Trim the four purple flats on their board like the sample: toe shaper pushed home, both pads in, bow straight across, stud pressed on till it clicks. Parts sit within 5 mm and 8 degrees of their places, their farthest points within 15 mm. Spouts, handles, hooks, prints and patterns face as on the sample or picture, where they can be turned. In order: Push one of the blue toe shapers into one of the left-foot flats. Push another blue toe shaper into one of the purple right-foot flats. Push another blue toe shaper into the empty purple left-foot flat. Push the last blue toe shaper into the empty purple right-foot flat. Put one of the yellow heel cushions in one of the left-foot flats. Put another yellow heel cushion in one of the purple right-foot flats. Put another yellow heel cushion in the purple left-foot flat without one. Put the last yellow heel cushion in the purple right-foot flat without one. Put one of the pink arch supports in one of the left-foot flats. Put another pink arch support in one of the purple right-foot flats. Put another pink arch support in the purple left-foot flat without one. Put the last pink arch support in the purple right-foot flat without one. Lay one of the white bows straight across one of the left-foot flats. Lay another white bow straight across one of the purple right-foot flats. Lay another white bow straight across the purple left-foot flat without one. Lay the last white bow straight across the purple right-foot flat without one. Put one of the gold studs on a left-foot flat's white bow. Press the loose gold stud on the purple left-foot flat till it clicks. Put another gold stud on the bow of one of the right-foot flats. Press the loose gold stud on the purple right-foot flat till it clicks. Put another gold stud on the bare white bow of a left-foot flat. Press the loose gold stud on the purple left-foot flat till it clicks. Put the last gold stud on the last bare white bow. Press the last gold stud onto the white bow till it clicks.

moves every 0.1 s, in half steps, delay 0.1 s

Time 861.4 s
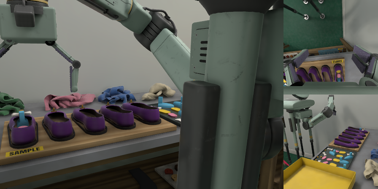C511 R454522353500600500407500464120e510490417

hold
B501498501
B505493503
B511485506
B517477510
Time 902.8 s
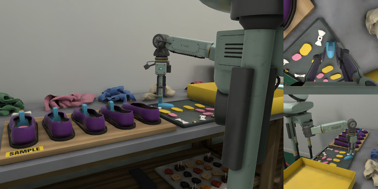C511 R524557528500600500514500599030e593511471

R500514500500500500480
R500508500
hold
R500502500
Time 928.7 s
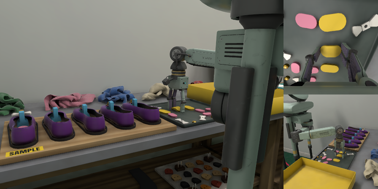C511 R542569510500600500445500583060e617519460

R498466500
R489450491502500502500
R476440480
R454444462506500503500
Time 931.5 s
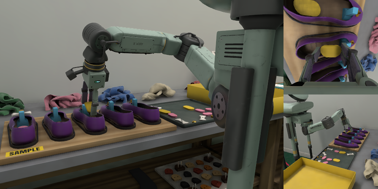C511 R457551444481592535456460580060e544501471

hold
hold
R502510498502500502500
R504520498
R502528498
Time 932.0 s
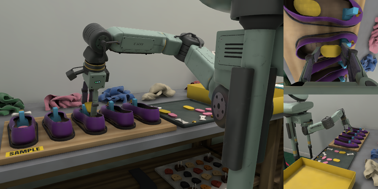C511 R457552444480591536456459580060e544502472

R502530500500502500500
R500530500
R500524500
R500514500
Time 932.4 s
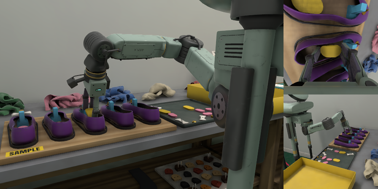C511 R457558444480591536456459580060e544504472

R500504500500500500509
R500500500
hold
hold
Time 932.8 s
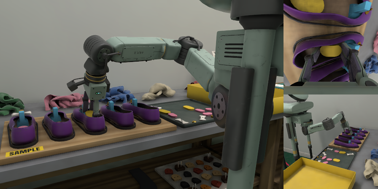C511 R457559444480591536457459580068e544504472

hold
hold
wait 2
R500490500
R498480504500500500508
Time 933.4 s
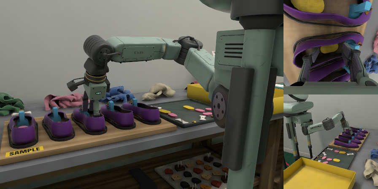C511 R457558444480591536456459580069e544504472

R491480515498500500500
R485488530498500498517
R474500549496498496500
R466506562494498497514
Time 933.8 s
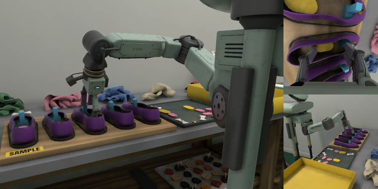C511 R454556449481592535456461580086e544504472

R462510568494500497500
R464510566494500497515
R471508551
R481504534498500500511
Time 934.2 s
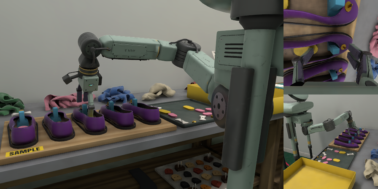C511 R447558462484594530454466582104e542508473

R492502517
R497500506
hold
R498498502
R495500511
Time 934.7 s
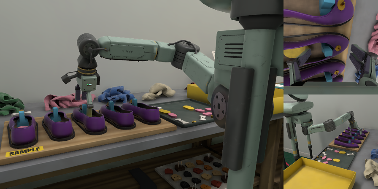C511 R446558464484594530455466582110e542508473

R490502519
R490510519
R493514511
R496516504
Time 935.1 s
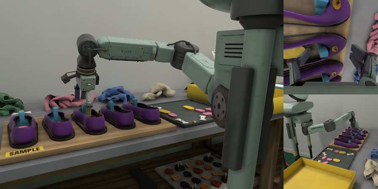C511 R444559468484594530455466582110e541509474

R500514500
R502510498
R502504496
R505500489
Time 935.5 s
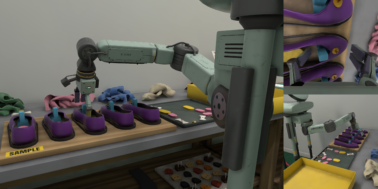C511 R444561468483594530455466582110e541510474

R508500483e506506503
R514500477
R515500472
R517500470
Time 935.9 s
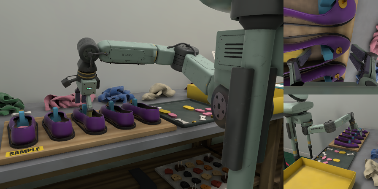C511 R446561464483594530455466582110e542510474

R515500472
R514500477
R512500479
R507500487
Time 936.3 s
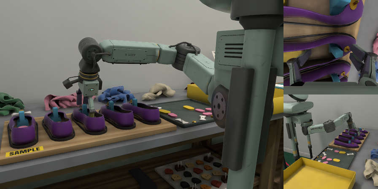C511 R449561458483594530455465582110e543510474

hold
hold
R498484502
R496466504
